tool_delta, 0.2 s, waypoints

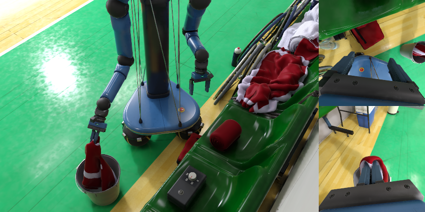R -400 1428 996, -28 62 -73, -96 -18 21, 8. L 209 1331 1290, -2 95 -32, -93 -14 -35, 94. Camera 1997, -2 75 66, 100 2 0

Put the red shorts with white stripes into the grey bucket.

R476495519499501500497 L491496529
